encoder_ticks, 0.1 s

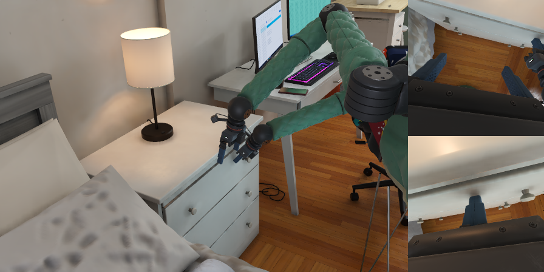R joints 68 -12 -106 67 -141 45 -121, 730 469 135, 45 45 -77, 71 -71 0, 0. L joints 103 -18 123 131 118 55 103, 503 559 304, 18 19 -97, 70 -71 -1, 110. Torso joints 622. Camera -907 884 1111, 88 -15 -45, -19 -98 -6
2825,1910,842,2811,439,2563,672,0,3218,1844,3449,3540,3388,2678,3220,110,622

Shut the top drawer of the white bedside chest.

2824,1953,849,2903,392,2604,714,40,3218,1841,3450,3544,3391,2679,3218,110,622
